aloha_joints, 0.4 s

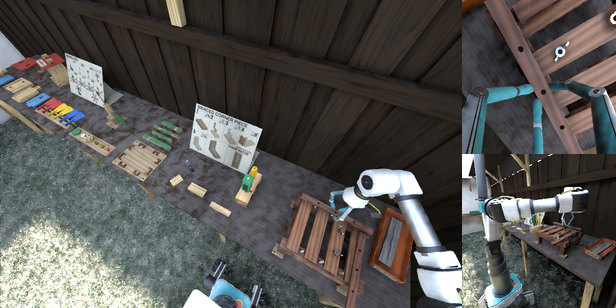R joints 104 47 -86 81 -88 99 93, 621 -244 160, 0 0 -100, -51 86 0, 26, tips 0 -17 198, 22 13 200, -15 5 197. Torso joints 245. Base. Camera 160 27 988, 49 29 -82, 50 -87 -1
[1.813, 0.824, -1.495, 1.408, -1.532, 1.734, 1.626, 0.15, 0.000, -0.017, 0.198, 0.022, 0.013, 0.200, -0.015, 0.005, 0.197, 0.245, 0.000, 0.000, 0.000]

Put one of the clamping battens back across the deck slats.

[1.784, 0.830, -1.501, 1.420, -1.548, 1.701, 1.629, 0.06, 0.000, -0.014, 0.197, 0.010, 0.005, 0.196, -0.010, 0.006, 0.196, 0.245, 0.000, 0.000, 0.000]
